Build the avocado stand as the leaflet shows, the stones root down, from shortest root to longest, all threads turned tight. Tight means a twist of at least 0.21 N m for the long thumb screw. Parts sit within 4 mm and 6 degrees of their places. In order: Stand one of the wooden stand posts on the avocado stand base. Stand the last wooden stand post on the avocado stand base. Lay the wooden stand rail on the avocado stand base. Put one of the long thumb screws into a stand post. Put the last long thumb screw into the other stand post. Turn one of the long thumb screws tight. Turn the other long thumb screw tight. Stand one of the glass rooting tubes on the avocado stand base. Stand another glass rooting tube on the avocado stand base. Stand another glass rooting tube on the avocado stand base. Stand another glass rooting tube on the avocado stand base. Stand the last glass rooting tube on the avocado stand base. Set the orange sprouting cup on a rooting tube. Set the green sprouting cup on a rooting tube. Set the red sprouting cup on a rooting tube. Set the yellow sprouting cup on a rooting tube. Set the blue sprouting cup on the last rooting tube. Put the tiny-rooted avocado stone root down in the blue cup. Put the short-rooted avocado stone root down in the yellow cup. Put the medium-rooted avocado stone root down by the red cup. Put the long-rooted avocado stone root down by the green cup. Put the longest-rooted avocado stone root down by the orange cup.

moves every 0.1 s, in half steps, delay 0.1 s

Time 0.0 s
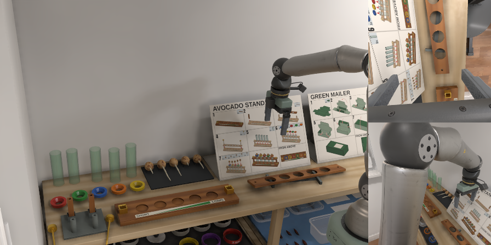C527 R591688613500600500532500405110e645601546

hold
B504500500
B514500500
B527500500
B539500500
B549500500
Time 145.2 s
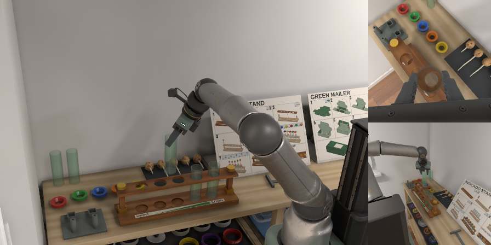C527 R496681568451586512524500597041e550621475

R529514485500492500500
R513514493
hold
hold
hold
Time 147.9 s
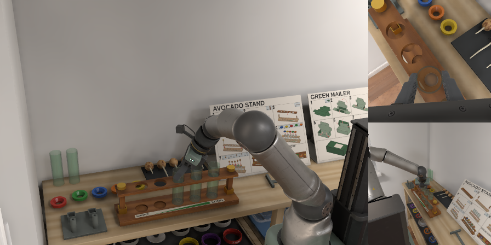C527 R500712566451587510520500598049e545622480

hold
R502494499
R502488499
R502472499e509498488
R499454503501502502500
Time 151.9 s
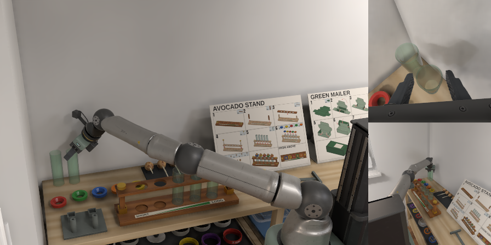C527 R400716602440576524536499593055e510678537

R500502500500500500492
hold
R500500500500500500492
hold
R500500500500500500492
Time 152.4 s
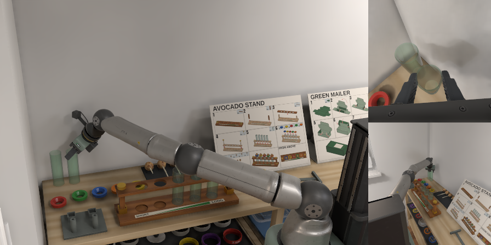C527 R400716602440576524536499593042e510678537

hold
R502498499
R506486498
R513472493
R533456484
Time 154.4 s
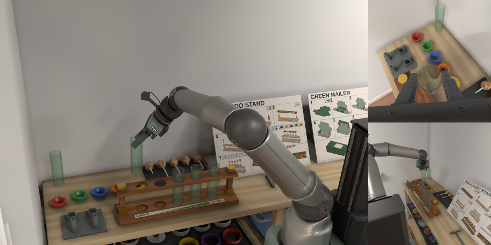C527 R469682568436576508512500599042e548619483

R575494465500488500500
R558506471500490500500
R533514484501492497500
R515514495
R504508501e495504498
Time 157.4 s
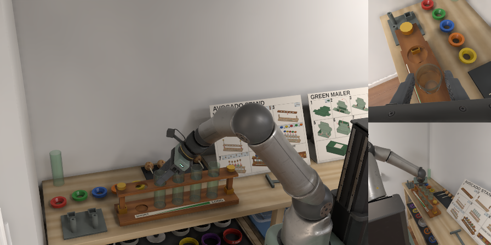C527 R484712560434576502502500600052e545620486

R502494499
R504488501
R508474499
R509456501
R493450509e521488495
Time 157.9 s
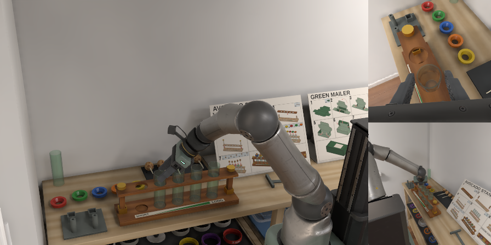C527 R485706560434575502502500600052e550617485

R464460519501502502500e494504500
R435476525501506508500e471518508
R413490531503508514500e454528514
R402502535504510518503e444538516
R400506536503514520500e441544513
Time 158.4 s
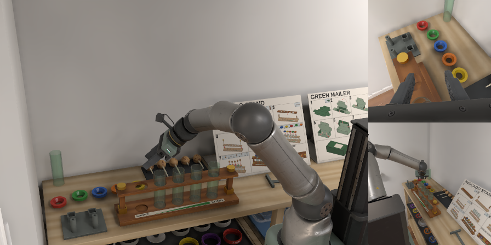C527 R467700568428569507508498600055e541622488

R402508535504514522500
R402510535505514521500
R403512537505514520500
R402512535503512520500
R402512535503512520500
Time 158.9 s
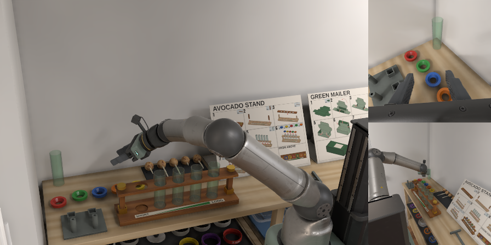C527 R440703578418555518521498598055e526636492

R402512535505514521500e449572512
R404512534505514521500e452576513
R404516534505514520500
R406514535504512518500
R408516533503510516500
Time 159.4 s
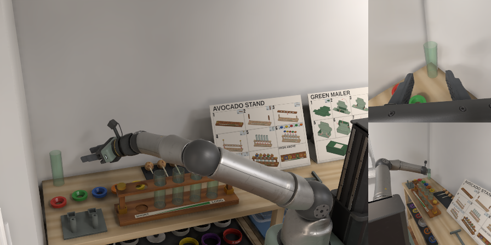C527 R413707587413539530532499595055e513656499

R418518531502508512500
R433518526
R451512517
R468508511501500502500
R483506506
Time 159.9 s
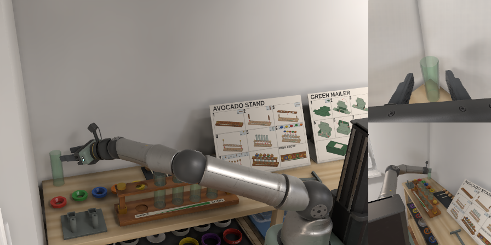C527 R396711593412534533536501593055e508668510

hold
hold
hold
hold
R491504503
R480508509
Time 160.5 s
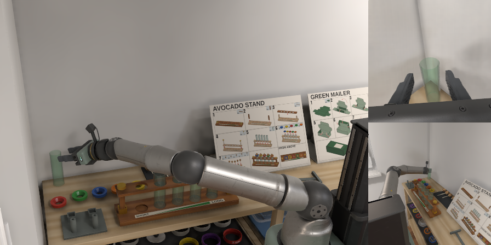C527 R395712594412534533536500593055e508669511

R469512513501500497500
R464512513
R467514514
R474510511
R483506506
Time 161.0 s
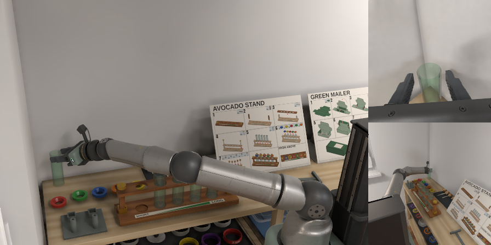C527 R386715597412534534536499593055e507676522

R488502502
R494502502
hold
hold
R500500500500502500492
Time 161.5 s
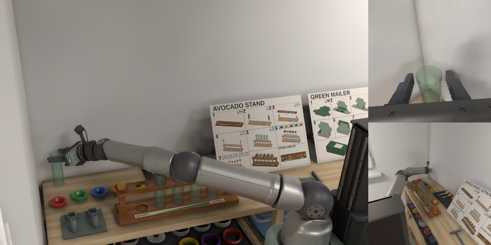C527 R385715598412534534536500593055e507677524

hold
R499500498500500500492
hold
R500500500500500500492
hold
R502498499
R504490499500502500500
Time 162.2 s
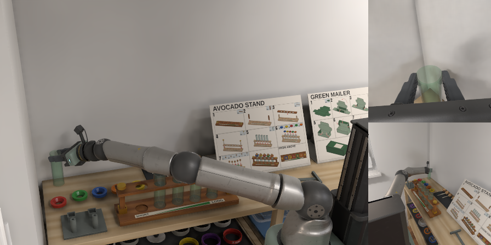C527 R385716598413534534536500593042e507677524

R509476497500506500500
R526462489500516500500
R546452479500526500500
R566448470500532500500
R581450465500534500500
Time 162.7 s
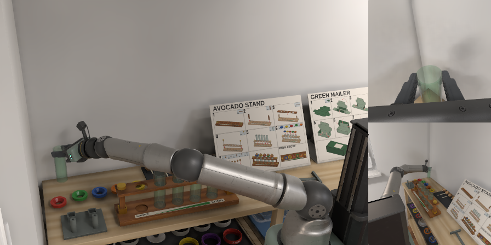C527 R391708595417534544547500589042e508668514

R590454460500532500500
R591458457500532500500
R593458458500532500500
R593460456500530500500
R595462456500530500500
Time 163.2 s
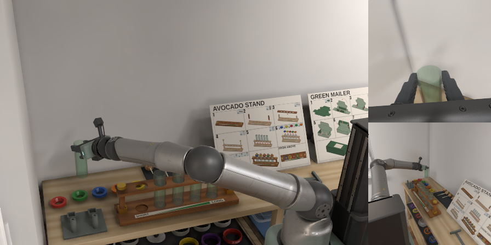C527 R417694583435534568572500569042e521647483

R595464456500530500500
R595466456500530500500
R594468454500530500500
R596468453500530500500
R598470452500530500500
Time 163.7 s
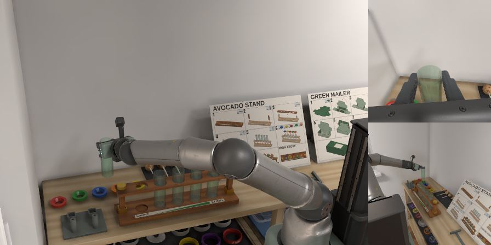C527 R443685570456534583588500547042e539633469

R596474453500524500500
R590480453500516500500e568472459
R575494461500510500500
R557508469
R534514482
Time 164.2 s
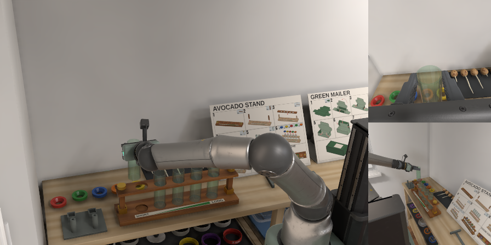C527 R466680558469534589595500533042e555627459

R514514493
hold
hold
R501500497
hold
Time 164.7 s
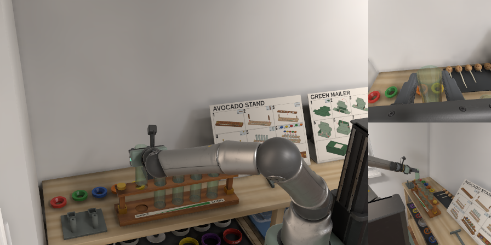C527 R469683557470534589595500532042e556628457

R500500500
R500504500
R499508498
R501512497
R502518499
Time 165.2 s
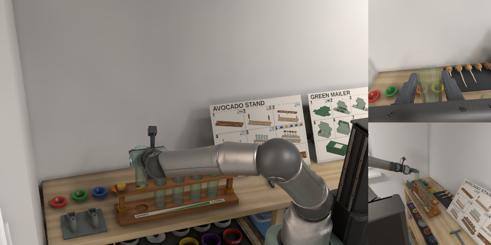C527 R469684556470534589595500532042e555629456

R500528500
R500536500
R500544500
R500552500
R500556500
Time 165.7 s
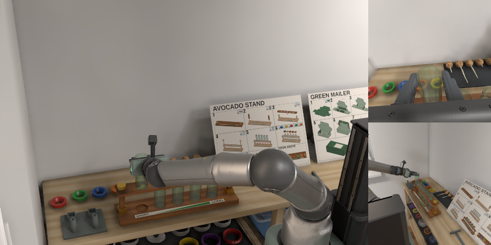C527 R469694557470534589595500532042e550637452

R500554500
R500550500
R500546500
R500534500
R500522500
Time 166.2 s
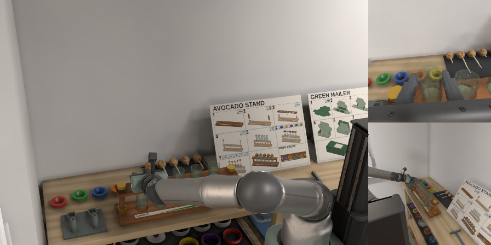C527 R469708557470534589595500532042e544647448

R500514500
R500510500
hold
hold
R500502500500500500510
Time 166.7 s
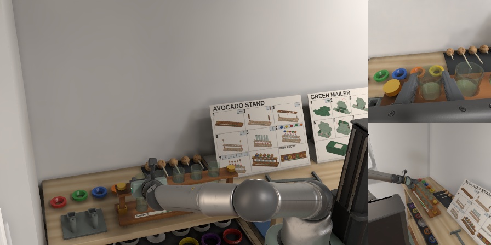C527 R469711557470534589595500532042e543649447

hold
hold
hold
R501498497
R502492493
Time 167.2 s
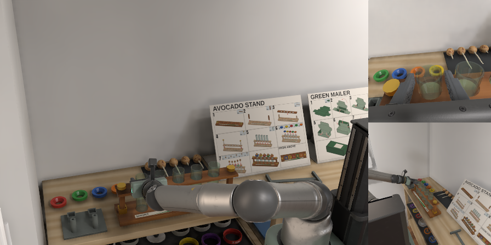C527 R469711557470534589595500532052e543649447

R505482490
R506468481497502499500
R508456476496504499500
R505458483487506500500e531428540
R498466494477510500503e520418567
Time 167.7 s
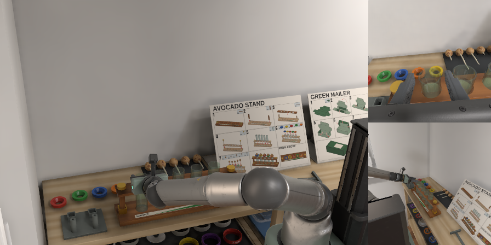C527 R471703552472537589595501530052e551636452

R488478515470514500500
R480490528468516501503
R475502538466516501500
R473510544466516501503
R470518547466516501500
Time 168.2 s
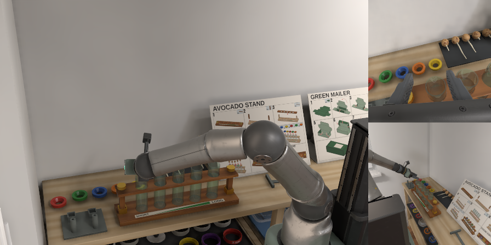C527 R466700558483561577599508515060e546622478

R467522546466516501504
R468528547466516501500
R468532547466514501500
R468536547468514501500
R470538547468516501500
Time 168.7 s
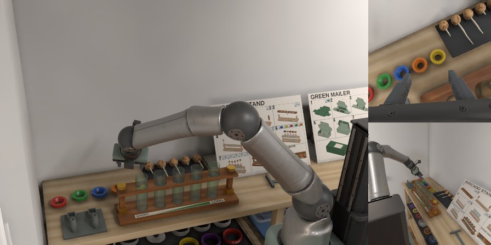C527 R457707571493582556599511497065e534625502

R470542542466516501500
R472544540467516503500
R475548537467516503500
R475550532466514501500
R480554526466514501500
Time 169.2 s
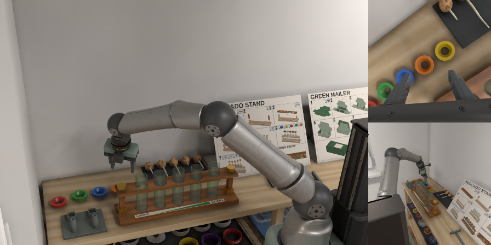C527 R450720582499596528597508478065e524638524

R484556521468516501500
R488554513473514501500
R492552507475512502500
R496540501484508502500
R498526501
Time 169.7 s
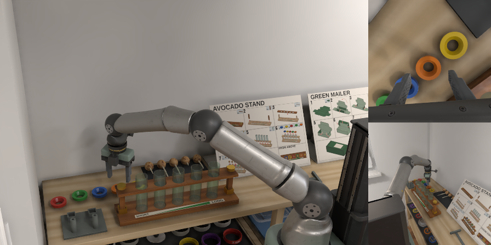C527 R446734587500600502593501464065e520651539

R499512498498500501500
hold
hold
hold
R500510500
